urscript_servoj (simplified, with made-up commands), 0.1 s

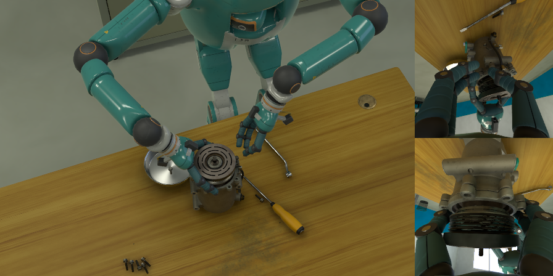R joints 86 83 -53 85 -56 66 30, 599 -271 153, 21 62 -75, -97 25 -6, 112, tips 0 -66 146, 12 66 146, -12 60 147. L joints 126 31 -82 76 102 -55 -116, 569 -170 172, 16 -51 -84, 97 -5 22, 14, tips 0 16 145, 12 -16 147, -12 -15 146. Torso joints 374. Camera 1523 -479 1729, -54 12 -83, 28 96 -4
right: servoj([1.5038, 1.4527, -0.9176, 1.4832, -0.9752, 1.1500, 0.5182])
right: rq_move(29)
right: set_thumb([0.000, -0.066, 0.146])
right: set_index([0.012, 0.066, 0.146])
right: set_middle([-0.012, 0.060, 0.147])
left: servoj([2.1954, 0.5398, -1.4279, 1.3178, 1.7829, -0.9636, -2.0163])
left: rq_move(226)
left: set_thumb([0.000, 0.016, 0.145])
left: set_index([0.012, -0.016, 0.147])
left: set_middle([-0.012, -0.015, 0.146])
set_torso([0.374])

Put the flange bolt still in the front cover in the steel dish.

right: servoj([1.5000, 1.4543, -0.9181, 1.4891, -0.9771, 1.1436, 0.5173])
right: rq_move(59)
right: set_thumb([0.000, -0.035, 0.148])
right: set_index([0.012, 0.050, 0.150])
right: set_middle([-0.012, 0.038, 0.149])
left: servoj([2.1727, 0.4939, -1.4006, 1.1725, 1.8602, -1.0018, -2.2043])
left: rq_move(225)
left: set_index([0.012, -0.016, 0.146])
left: set_middle([-0.012, -0.016, 0.146])
set_torso([0.375])
